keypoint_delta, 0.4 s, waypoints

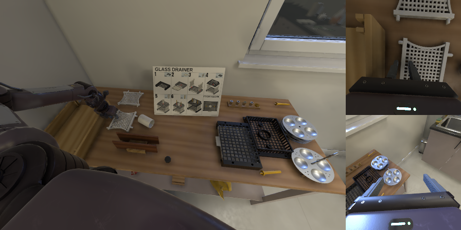R 605 308 21, 61 64 47, 62 -1 -79, 110. L -375 643 513, 4 97 26, 99 0 -14, 28. Base. Head 27 50. Camera 666, 0 77 64, 100 0 0

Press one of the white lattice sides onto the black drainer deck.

R500500500 L500502501473499504528499496 B500500500
